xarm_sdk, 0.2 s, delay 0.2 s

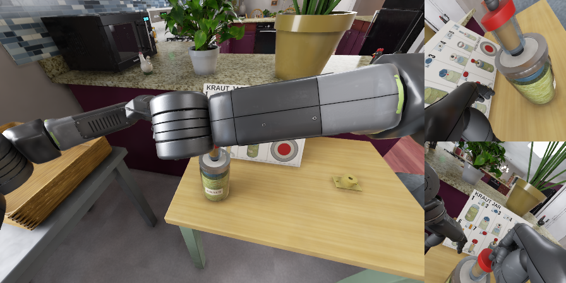R 522 58 253, 33 0 -94, 91 -27 32, 0, tips 21 44 80, 17 49 125, 6 43 74, -10 40 66, -23 38 60. L 604 148 107, -1 0 -100, -44 90 1, 96, tips 15 12 123, 21 -106 124, 4 -106 125, -13 -106 122, -28 -105 102. Base. Camera 206 13 513, 75 12 -65, 13 -99 -3
right.set_servo_cartesian([522.0, 58.0, 253.5, 161.2, -5.1, 75.1])
right.set_gripper_position(0)
right.move_thumb(20.8, 44.3, 80.1)
right.move_index(17.0, 48.9, 124.9)
right.move_middle(6.1, 43.3, 74.1)
right.move_ring(-10.3, 40.3, 66.1)
right.move_little(-22.5, 38.5, 59.6)
left.set_servo_cartesian([604.3, 148.4, 106.9, 179.5, -0.7, -153.9])
left.set_gripper_position(850)
left.move_thumb(15.3, 12.2, 122.7)
left.move_index(20.8, -105.9, 124.1)
left.move_middle(4.0, -106.3, 125.3)
left.move_ring(-12.7, -106.4, 122.0)
left.move_little(-28.2, -104.5, 102.1)
base.move(0.0, 0.0, 0.0)

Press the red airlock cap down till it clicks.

right.set_servo_cartesian([523.7, 57.5, 250.0, 162.9, -4.0, 75.2])
right.move_thumb(21.3, 44.2, 80.5)
right.move_index(17.1, 46.7, 124.6)
right.move_middle(6.1, 43.2, 74.0)
right.move_ring(-10.3, 40.3, 66.0)
right.move_little(-22.5, 38.4, 60.0)
left.set_servo_cartesian([606.1, 148.6, 106.6, 179.5, -0.8, -153.9])
left.move_thumb(15.4, 12.2, 122.7)
left.move_index(20.9, -105.8, 124.2)
left.move_middle(4.1, -105.9, 125.2)
left.move_ring(-12.6, -106.6, 122.0)
left.move_little(-28.1, -104.8, 102.2)
